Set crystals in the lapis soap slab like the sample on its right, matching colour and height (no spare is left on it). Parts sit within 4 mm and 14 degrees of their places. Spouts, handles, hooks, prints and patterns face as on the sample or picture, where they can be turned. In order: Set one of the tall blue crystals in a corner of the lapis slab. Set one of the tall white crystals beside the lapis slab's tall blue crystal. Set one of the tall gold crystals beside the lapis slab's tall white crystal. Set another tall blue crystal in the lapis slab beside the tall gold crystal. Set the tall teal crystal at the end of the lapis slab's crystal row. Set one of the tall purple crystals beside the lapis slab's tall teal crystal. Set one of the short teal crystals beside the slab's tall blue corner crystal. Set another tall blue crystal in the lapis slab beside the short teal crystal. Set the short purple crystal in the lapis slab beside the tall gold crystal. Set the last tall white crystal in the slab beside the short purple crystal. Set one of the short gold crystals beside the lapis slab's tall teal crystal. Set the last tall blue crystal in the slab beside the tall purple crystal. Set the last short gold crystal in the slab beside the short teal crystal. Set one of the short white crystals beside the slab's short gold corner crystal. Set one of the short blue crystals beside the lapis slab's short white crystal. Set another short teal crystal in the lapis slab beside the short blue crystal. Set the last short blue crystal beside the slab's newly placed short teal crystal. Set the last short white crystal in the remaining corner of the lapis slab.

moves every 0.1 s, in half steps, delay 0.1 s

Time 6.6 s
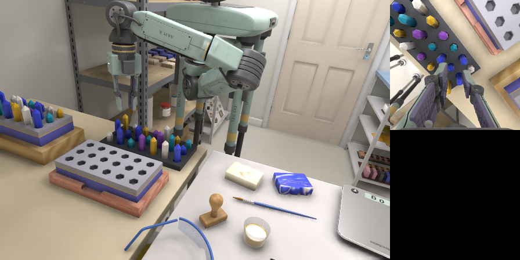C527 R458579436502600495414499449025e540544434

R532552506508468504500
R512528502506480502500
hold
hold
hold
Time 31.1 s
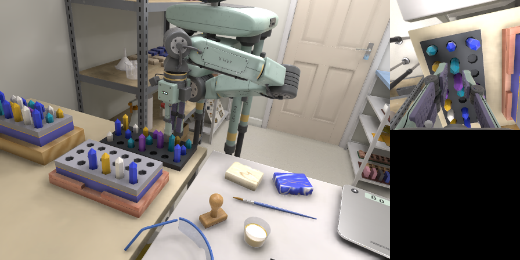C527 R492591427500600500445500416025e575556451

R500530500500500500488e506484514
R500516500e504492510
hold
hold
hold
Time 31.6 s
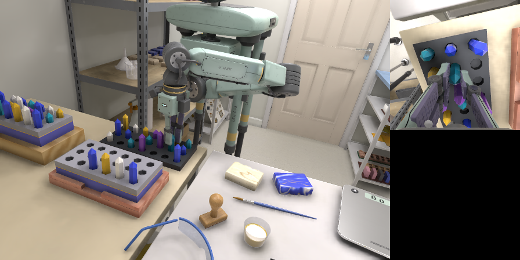C527 R492599427500600501445501416017e577555453

R500472500
R494444496500500500495
R472432480500498500500
R448438460500494500500
R430454446500492500500
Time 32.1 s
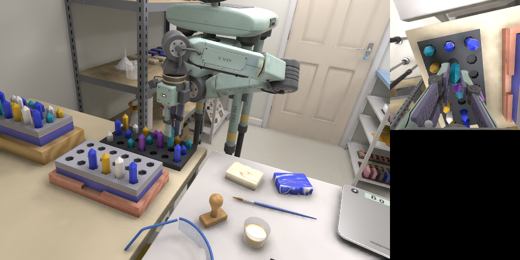C527 R490590425500600500446500416016e573550452

R420466438498492500500
R416478436498492500500
R416486436498490500500
R416492434498490500500
R416494434498492500500
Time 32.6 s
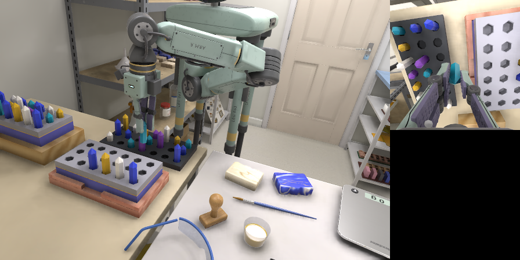C527 R470582410501600501452501412016e552543440

R416496434498492502500
R414500434498492502500
R416504434498492500500
R418506436498492500500
R434510448496492500500
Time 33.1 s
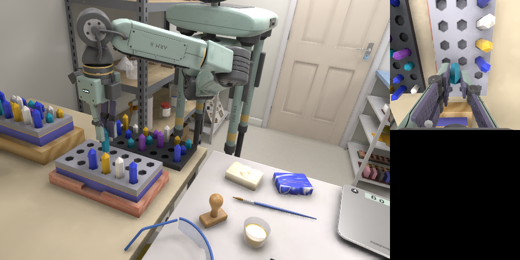C527 R449580394501600502458502409016e527543431

R456512464496492502500
R478508482
R494504494
R500502498500500500500
hold
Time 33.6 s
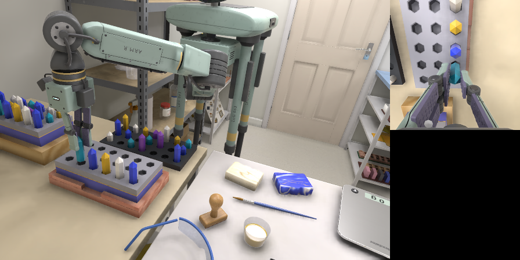C527 R439582386500600500463500407016e515545429

hold
R498508500
R498514500
R498522500
R500526500
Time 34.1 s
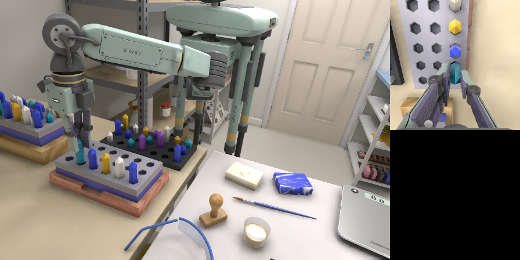C527 R439584386500600500463500407016e515546428

R502522500
R500512500500502500510
R500504500500500500508
R500504500500500500500
hold
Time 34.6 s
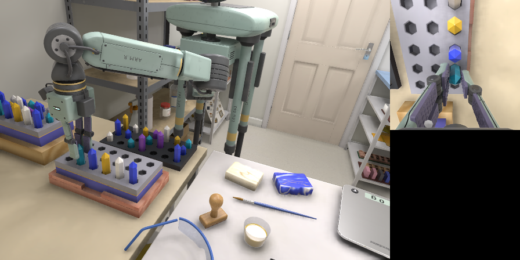C527 R439588386500600500463500407023e516547428

hold
hold
R500472500
R502444502500502500500
R512430518500510500500
